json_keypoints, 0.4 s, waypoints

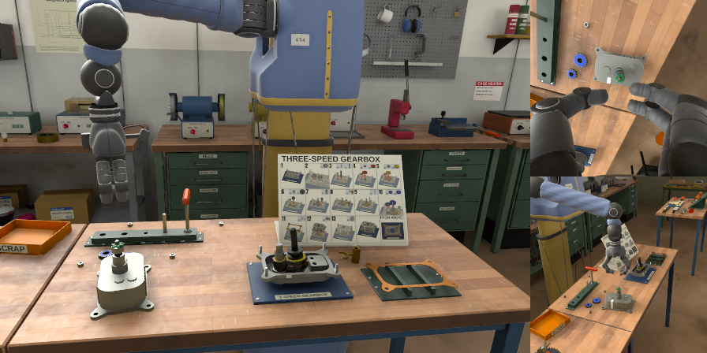R 832 -547 225, 2 1 -100, 94 34 2, 30, tips 0 -27 159, 15 25 160, -15 25 161. Base. Camera 1659 -273 552, -95 6 -31, 6 100 2
{"arm": {"points": [829.7, -547.8, 345.4, 808.4, -555.0, 224.9, 855.5, -538.1, 226.0], "thumb": [0.0, -27.3, 158.7], "index": [15.2, 25.2, 160.1], "middle": [-15.2, 25.4, 160.5]}, "base": [0.0, 0.0, 0.000]}

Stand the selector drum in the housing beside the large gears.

{"arm": {"points": [834.9, -547.8, 222.8, 813.5, -556.9, 102.4, 860.2, -538.2, 103.2], "thumb": [0.0, -27.4, 158.3], "index": [15.2, 25.4, 160.1], "middle": [-15.2, 25.8, 160.4]}}
